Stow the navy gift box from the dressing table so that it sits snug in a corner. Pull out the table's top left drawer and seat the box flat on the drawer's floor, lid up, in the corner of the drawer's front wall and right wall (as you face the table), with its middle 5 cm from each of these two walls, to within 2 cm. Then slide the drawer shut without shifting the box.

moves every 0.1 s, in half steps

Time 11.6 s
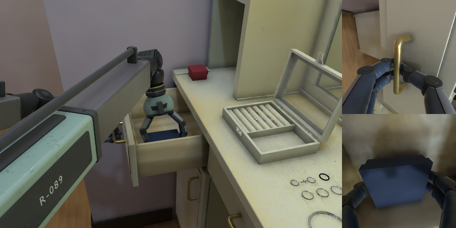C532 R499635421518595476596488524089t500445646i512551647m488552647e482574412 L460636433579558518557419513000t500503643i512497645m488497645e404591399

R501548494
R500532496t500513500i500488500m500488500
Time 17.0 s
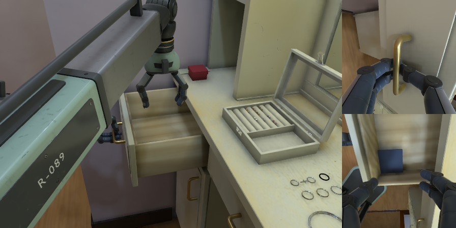C532 R498597419500600500597500522074t500454646i512545647m488545647e489539396 L461635433579558518557419513000t500503643i512496645m488496645e404591399

L530496507t500510502i500491501m500491501
L546498511t500519502i500484501m500484501
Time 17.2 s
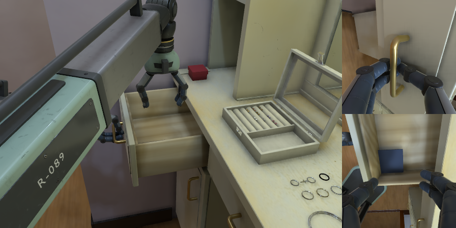C532 R498597419500600500597500522074t500454646i512545647m488545647e490539396 L462635433579558518557419513000t500504644i512494646m488494646e406591400

L567500515t500521502i500484501m500484501
L585498518t500522502i500488501m500488501
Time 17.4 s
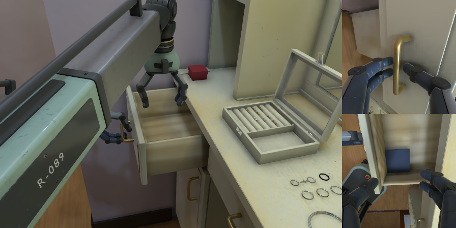C532 R497597419500600500597500522074t500454646i512545647m488545647e489539396 L467635434579559518557419513014t500515644i512483646m488483646e410591401

L600498521t500517501
L606496522t500514501i500497500m500497500
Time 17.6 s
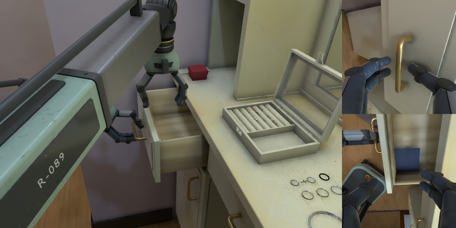C532 R498597419500600500597500522074t500454646i512545647m488545647e490539396 L477635437579559518557419513030t500525644i512478647m488478647e417592404

L608498523500498500500
L606498522
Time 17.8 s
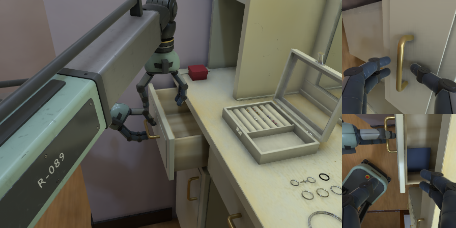C532 R498597419500600500597500522074t500454646i512545647m488545647e490539396 L484635438579559518557419513034t500528644i512477647m488477647e425592406

L605498524t500505502
L601498522t500503502
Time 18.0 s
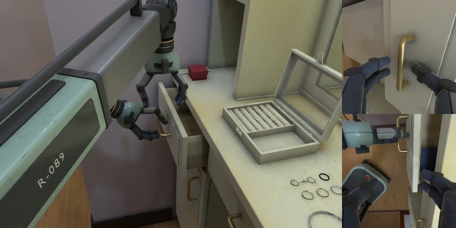C532 R498597419500600500597500522074t500454646i512545647m488545647e490539396 L495635441579559518557419514035t500529645i512477647m488477647e433592409

L591498521t500501502
L577498518
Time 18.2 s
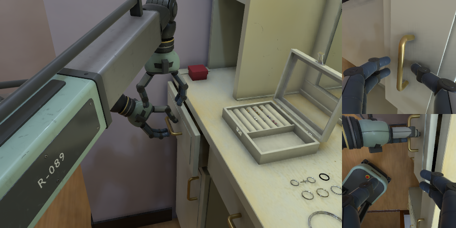C532 R498597419500600500597500522074t500454646i512545647m488545647e490539396 L503635443579559518557419514035t500529646i512477647m488477647e440592411

L557498512t500499501
L543498509t500499501
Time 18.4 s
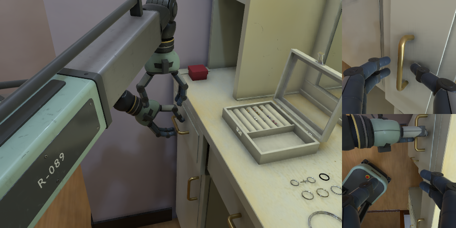C532 R498597419500600500597500522074t500454646i512545647m488545647e490539396 L508635444579559518557419514034t500528646i512477647m488477647e445593413

L531498505t500498500
L527498505
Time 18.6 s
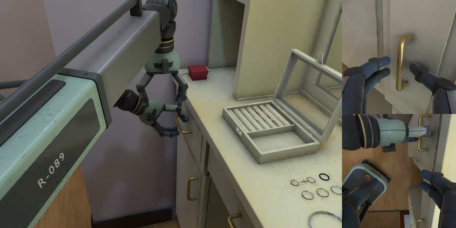C532 R498597419500600500597500522074t500454646i512545647m488545647e490539396 L511635444579559518557419514032t500526646i512477647m488477647e448593414

L524498506t500499500
L520500504t500499500
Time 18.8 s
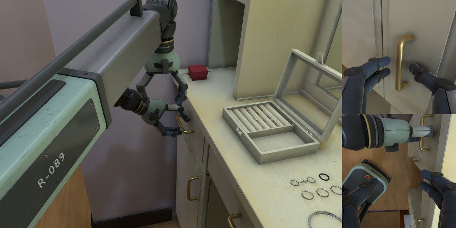C532 R498597419500600500597500522074t500454646i512545647m488545647e490539396 L512635445579559518557419514031t500525646i512477647m488477647e449593414

L514500503
L506498501
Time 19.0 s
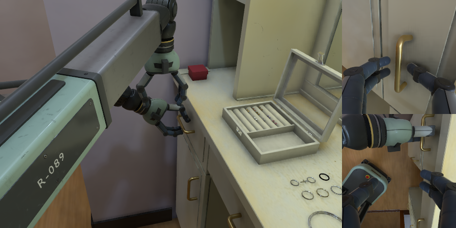C532 R497597419500600500597500522074t500454646i512545647m488545647e490539396 L513635445579558519557419514028t500522645i512477647m488477647e450593414

L495492497
L482482495t500509501i500495500m500495500
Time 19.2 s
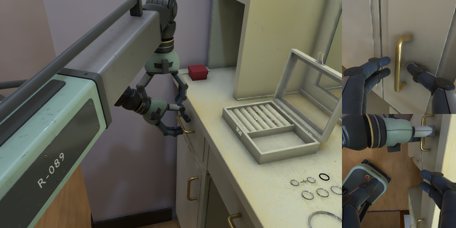C532 R498597419500600500597500522074t500454646i512545647m488545647e490539396 L513635445579558518557419514029t500523645i512477647m488477647e450593414

L457466491t500516501i500490500m500490500
L435450486t500511500
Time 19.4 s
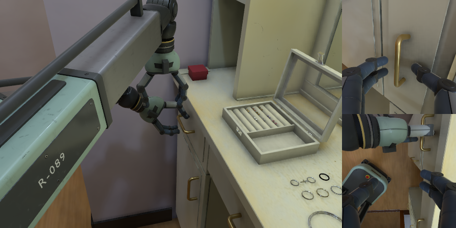C532 R498597419500600500597500522074t500454646i512545647m488545647e490539396 L509632444579559519557419514045t500533646i512471647m488471647e448591414

L419440482t500505500
L417438481t500500499
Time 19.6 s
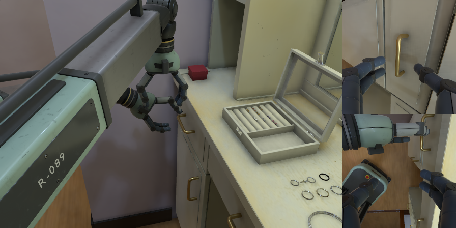C532 R498597419500600500597500522074t500454646i512545647m488545647e490539396 L502627442579559519557419514051t500535646i512468647m488468647e442586411

L432448484
L452464488t500499500
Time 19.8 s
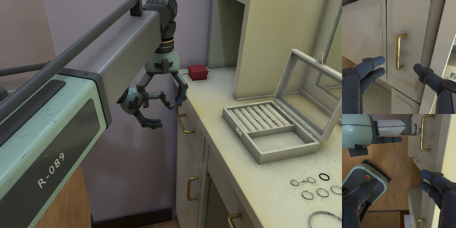C532 R498597419500600500597500522074t500454646i512545647m488545647e490539396 L497623441579559519557419514050t500535645i512467647m488467647e436582409

L474480493
hold
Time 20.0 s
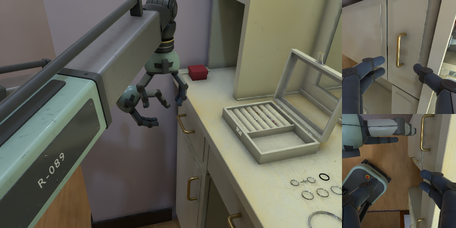C532 R498597419500600500597500522074t500454646i512545647m488545647e490539396 L494621440579559519557419514050t500534646i512467647m488467647e433580408

hold
hold
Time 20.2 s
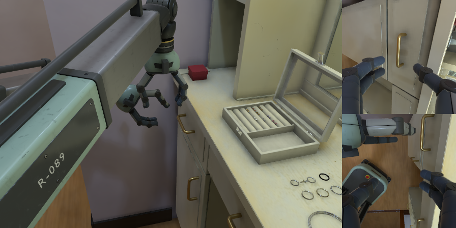C532 R498597419500600500597500522074t500454646i512545647m488545647e490539396 L494621441579559518557419514050t500534646i512467647m488467647e433580408

hold
L501498498
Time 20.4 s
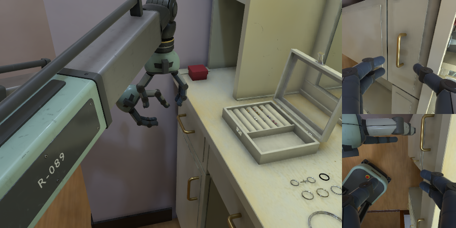C532 R498597419500600500597500522074t500454646i512545647m488545647e490539396 L494621441579559518557419514050t500534646i512467647m488467647e433580408

hold
hold
